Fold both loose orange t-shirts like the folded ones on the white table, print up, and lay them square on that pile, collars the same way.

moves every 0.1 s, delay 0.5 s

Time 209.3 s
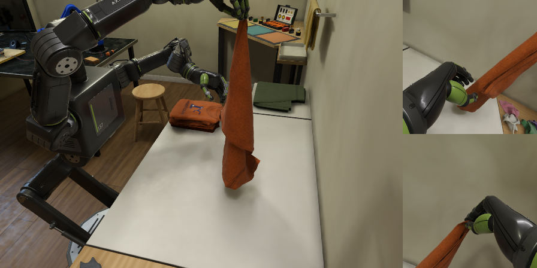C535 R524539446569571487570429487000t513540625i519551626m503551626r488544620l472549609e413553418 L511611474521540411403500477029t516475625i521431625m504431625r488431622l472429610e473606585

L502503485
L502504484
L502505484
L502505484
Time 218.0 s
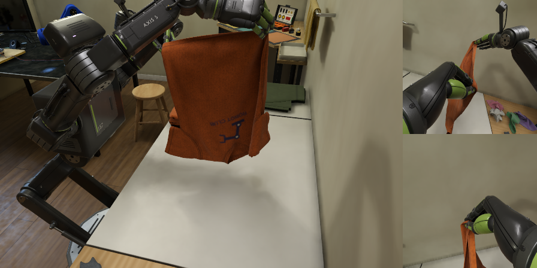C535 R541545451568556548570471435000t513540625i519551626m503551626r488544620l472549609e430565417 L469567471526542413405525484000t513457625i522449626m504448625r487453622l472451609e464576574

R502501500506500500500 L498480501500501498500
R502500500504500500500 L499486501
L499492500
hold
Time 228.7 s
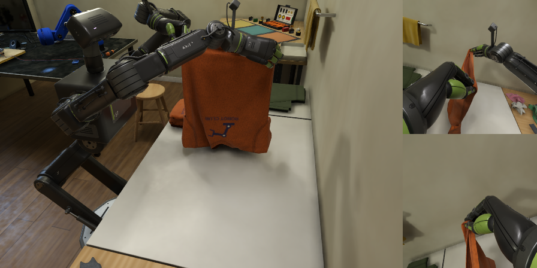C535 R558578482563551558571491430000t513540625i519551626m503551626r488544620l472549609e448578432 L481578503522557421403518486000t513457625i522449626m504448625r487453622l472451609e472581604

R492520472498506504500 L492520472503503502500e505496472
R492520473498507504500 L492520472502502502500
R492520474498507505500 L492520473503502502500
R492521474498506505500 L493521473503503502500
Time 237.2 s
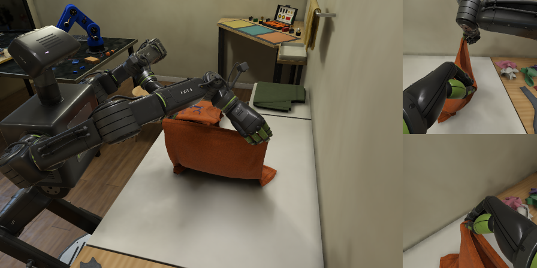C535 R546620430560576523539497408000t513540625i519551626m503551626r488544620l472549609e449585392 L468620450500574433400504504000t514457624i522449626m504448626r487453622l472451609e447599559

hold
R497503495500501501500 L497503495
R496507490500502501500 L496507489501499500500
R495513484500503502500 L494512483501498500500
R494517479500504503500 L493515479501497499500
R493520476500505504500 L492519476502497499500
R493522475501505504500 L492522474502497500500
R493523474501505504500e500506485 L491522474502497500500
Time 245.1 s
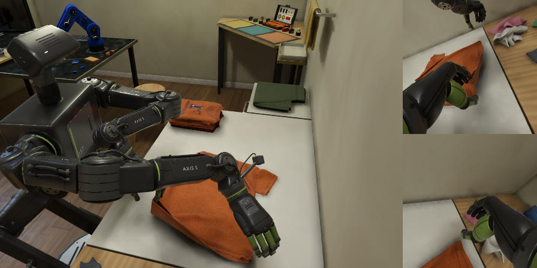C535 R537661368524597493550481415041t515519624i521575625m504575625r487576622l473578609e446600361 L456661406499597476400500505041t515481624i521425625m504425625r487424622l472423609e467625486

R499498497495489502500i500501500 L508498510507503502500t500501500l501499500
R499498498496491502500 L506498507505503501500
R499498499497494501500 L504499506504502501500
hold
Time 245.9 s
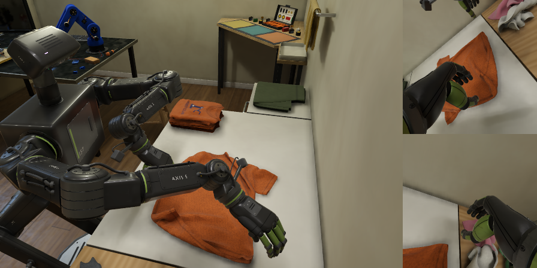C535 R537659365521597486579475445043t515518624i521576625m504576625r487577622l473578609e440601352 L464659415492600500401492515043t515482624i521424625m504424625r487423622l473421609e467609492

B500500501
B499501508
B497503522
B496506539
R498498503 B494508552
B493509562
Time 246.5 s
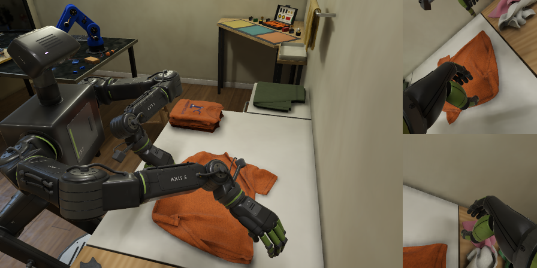C535 R538659365522597486580474446043t515518624i521576625m504576625r487577622l473578609e440601352 L464659416491600501402491515043t515482624i521424625m504424625r487423622l473421609e467608493

B492510568
B491510571
B491510569
B492509563
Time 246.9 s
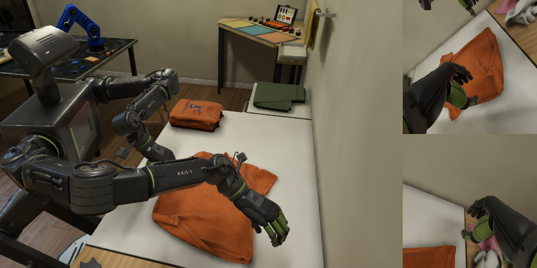C535 R543659380523597488584474453043t515518624i521576625m504576625r487577622l473578609e449601361 L466659425491600501401491507043t515482624i521424625m504424625r487423622l473421609e461608505

B494508552
B496506539
B498503525
hold
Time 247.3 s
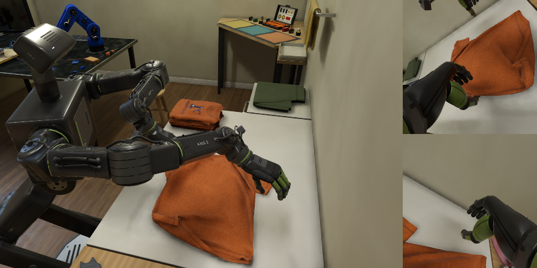C535 R550659415524597492591474469043t515518624i521576625m504576625r487577622l473578609e459601377 L467659446491600499401491490043t515482624i521424625m504424625r487423622l473421609e450608521

hold
hold
hold
hold
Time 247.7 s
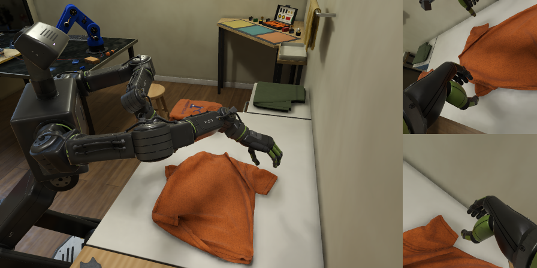C535 R552659450525597496595474484043t515518624i521576625m504576625r487577622l473578609e469601397 L464659465491600497404491473043t515482624i521424625m504424625r487423622l473421609e435608536

hold
hold
hold
R502502501500501501500 L498503501500501499500
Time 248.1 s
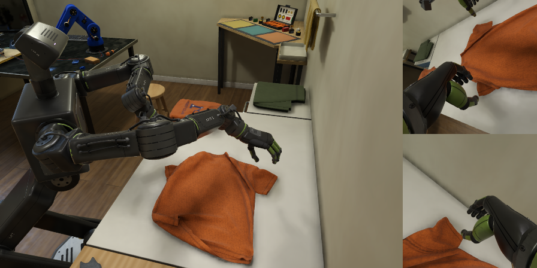C535 R552659450525597497596475485043t515518624i521576625m504576625r487577622l473578609e469601397 L464659465491600498404491472043t515482624i521424625m504424625r487423622l473421609e435608536

R505506503501503502500i500499500 L497507503500502499500t500499500r500501500l500502500
R508511506501505504500 L496513504500503499500t500495500i500503500m500501500
R511514507501507505500t500501500m500499500r500499500l500499500 L496517505500504498500t500498500i500502500m500502500r500502500l500502500
R512518506502509506500 L496521505501505497500t500493500i500504500
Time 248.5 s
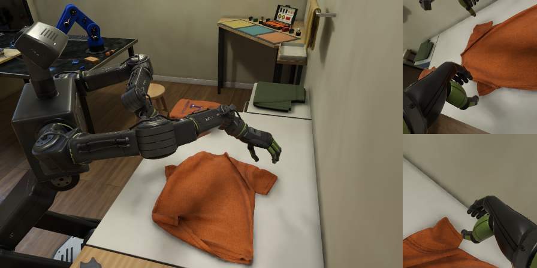C535 R552659451525597497596474485043t515518624i521576625m504576625r487577622l473578609e469601397 L464659466491600498404491472043t515482624i521424625m504424625r487423622l473421609e435608537

R512521505502510507500 L496523504501505497500t500499500i500502500m500503500r500503500l500502500
R511523505502510508500i500499500r500499500 L497525504500506497500t500494500i500504500m500502500
R508523504502510507500i500499500l500499500 L497525503500506497500t500501500i500501500m500502500r500502500l500503500
R505523503502509507500t501505500i500498500m500498500 L497525503501505497500t500496500i500503500e500510503
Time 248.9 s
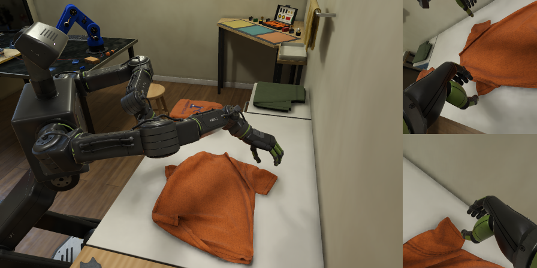C535 R555663452521598497596479480043t515518624i521576625m504576625r487577622l473578609e471603401 L464663467493600498403493476040t515480624i521425625m504425625r487424622l473423609e435610538

R502523501501508506500t500501500i500499500m500499500 L498525501501504497500t500502500i500499500r500501500
R500522500501505503500 L499522500
R498521500t500498500m500501500 L499520500
R498513500 L500514500
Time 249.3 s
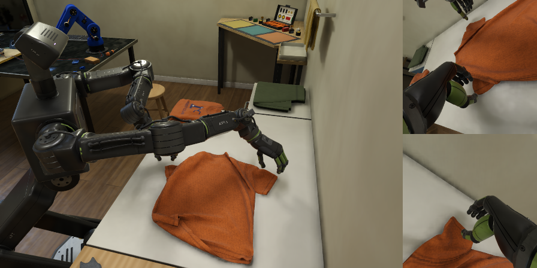C535 R560673454509600498593491466042t515519624i521575625m504575625r487576622l473578609e473612414 L463674468497600499401497484032t515476624i521429625m504428625r487427622l473425609e434616541

R498509500 L500509500
L499504501
hold
hold
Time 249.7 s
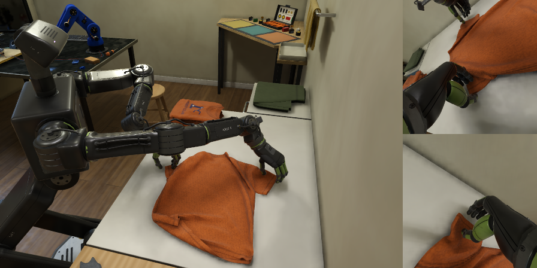C535 R561683455501600499590499457039t515520624i521574625m504574625r487575622l472577609e473621425 L463684469500600500401500488033t515477624i521429625m504428625r487428622l473426609e434621541

hold
L499501501
Rr500496500l500496500 Lt500501500r500504500l500503500
R498500501t501507499i500497499m500498499r500494500l500494500 L500501501t500494499i500503500m500501500r500505500l500505500
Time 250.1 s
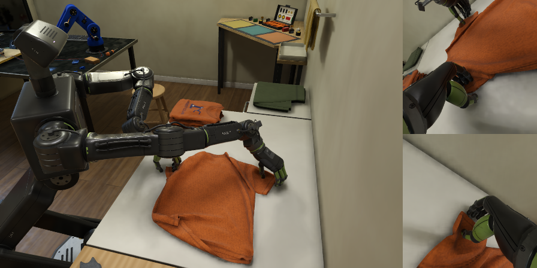C535 R561686455502600500590498457040t515519624i521574625m504575625r487575622l472577609e473624426 L463687469501600500401501488034t515477624i521429625m504429625r487428622l473426609e434624541

R497500501t500504500i500496500m500495500r500495500l500497500 Lt500496500i500504500m500504500l500504500
R496499501t500504500i500496500r500498500l500499500 L501501501i500504500m500504500
R497499501t501507499i500497500m500498500r500498500l500498500 L501501501t500498501i500504500m500504500r500503500l500503500
R497499501t502518496i500491498m500496498r500497500l500496500 L501501501t500498500i500504500m500504500
R496499501t502525493i500488497m500494498r500496500l500496500 Lt500497500i500504500m500504500r500505500l500505500
R496499501i500489497m500494498l500497500 L500501501t500496500i500504500m500504500r500506500l500505500
R496498502t501512496i500492498m500494499r500496500l500496500 L500501501i500504500m500504500r500506500l500505500
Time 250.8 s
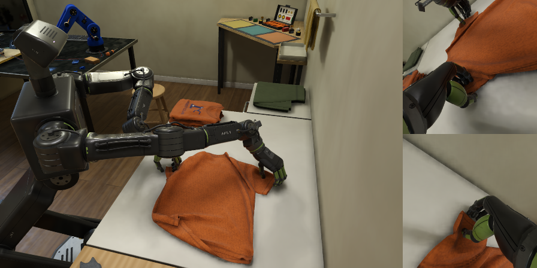C535 R561687455501600500590499457035t515522624i521572625m504573625r487570622l472572609e473624426 L464687469501600500401501488029t515474624i521431625m504430625r487433622l473431609e434624541

R496498502m500495500r500496500l500495500 L500501501t500496500i500504500m500504500r500506500l500505500
R496498501t501507498i499493499m500496500r500496500 L500501501t500496500i500504500m500504500r500506500l500505500
R496498501t501508497i499492498m500496499r500496500l500496500 Lt500496500i500504500m500504500r500506500l500506500
R496498501t501509497i499491498r500496500l500497500 Lt500496500i500504500m500504500r500506500l500506500
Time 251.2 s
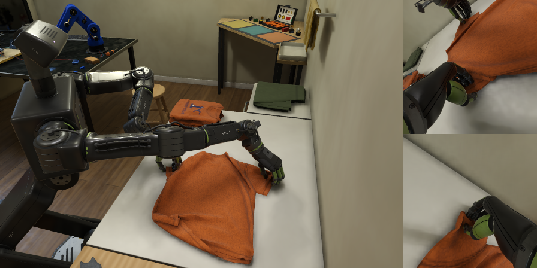C535 R560687455501600499590498457011t516538621i521563623m504567624r488567622l472569610e473623425 L465687469501600500401501488021t515472624i521435625m504435625r487436622l473434609e434624541

Ri500490497m500496499l500497500 Lt500496500i500505500m500504500r500506500l500506500
R498499501t501510496m500497500r500497500l500498500 Lt500496500i500505500m500504500r500506500l500506500
Rt501511495i500489496m500497500l500498500 Lt500496500i500505500m500505500l500505500
R498499501m500497500r500498500l500498500 L498500501t500495500i500506500m500505500
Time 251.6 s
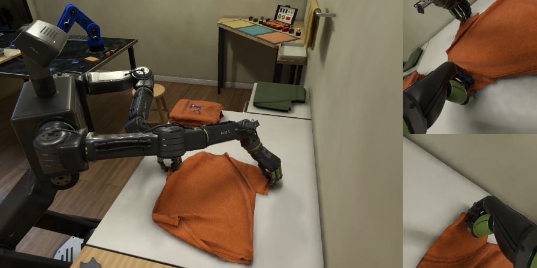C535 R559687456502600499590498457000t517545619i521560623m504561623r488562622l472564610e473623424 L466687469501600500401501488012t515467624i521440625m504440625r487444622l472441609e434624541

R499496500 L497498501t500495500i500507499m500505500
R499493500t501512495i499488496r500499500l501498500 L496495502t500493500i500508498m500505500
R500489500m500498499r500499500 L496491503t500492499m500505500
R500488500m500498499r500499500 L495489504t500491497i499506498m500502499
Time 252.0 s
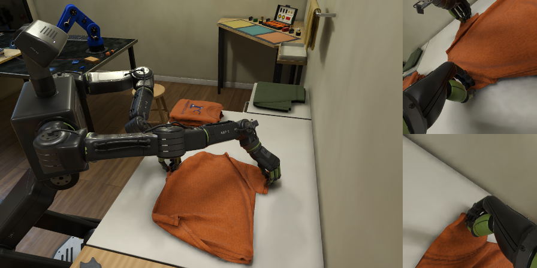C535 R558687456502600499590498457000t517545620i521559624m504558623r488558622l472560610e473622423 L466687469501600500401501488004t515463624i521444626m504445625r487451622l472448610e434624541

R500491500t501513495i499487496m500497500r500498500l500499500 L496492503t501480493i498512496m501505497
Lt503471488i497517493m501507496
Rt501513494m500497499l500499500 Lt503469486i497518492m501508495
Rt501514494i500485495m500497499r500498500l500498500
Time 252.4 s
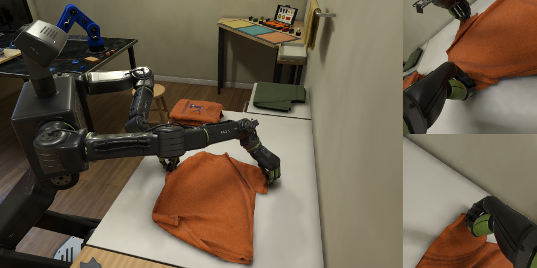C535 R558686456501600499590498457000t517546620i521559624m504556623r488556622l472558610e473622423 L465687469500600500401500488000t515462626i522448626m504450626r487453622l472451610e434623542

Rt501515493 L499499500t503471487
hold
R498498500i498485495m501497499r500499500l500499500 L499499500m501509496
hold
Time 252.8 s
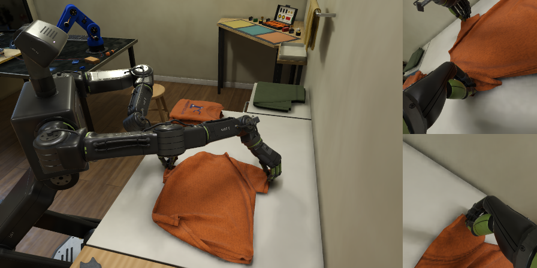C535 R559683456502600499590498457000t517546621i521560625m504555624r488555622l473557610e473621423 L464684470500600500401500488000t515460625i523448626m504451626r487453622l472451610e434622543

R498498500i498484494r500499500l500499500
Rt502516493m500496499
R498498500 L499499500
hold
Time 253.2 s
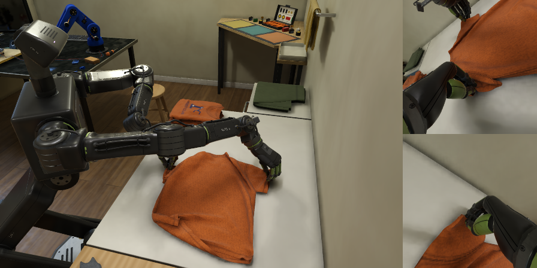C535 R559683456502600499590498457000t517546621i522559626m504554624r488553622l472555610e473621423 L464684470500600500401500488000t515458625i524449626m504450626r487453622l472451610e434622543

Rm500496498r500499500l500499500
Ri500483494
hold
Ri499483494
Rt502516492r500499500l500499500
hold
Rm501496498
